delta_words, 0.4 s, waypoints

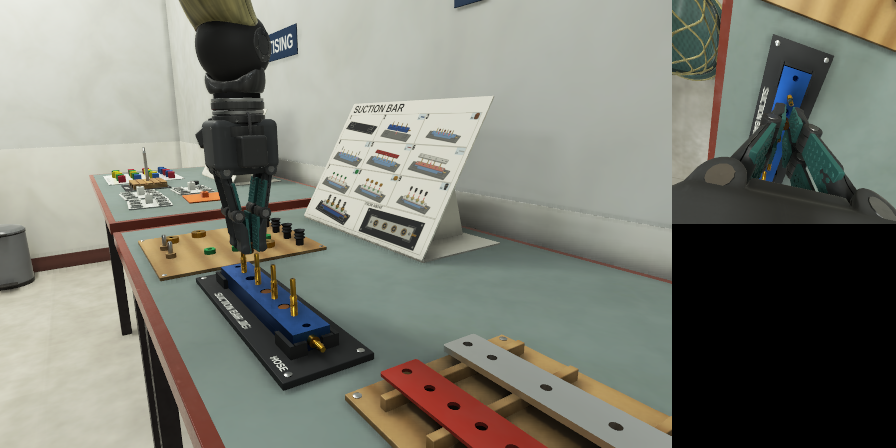R -119 150 561, 0 100 0, 86 0 51, 8. Camera 1019, -1 24 97, 100 2 0

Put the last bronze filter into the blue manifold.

R right 1 down 28 away 1 close 8
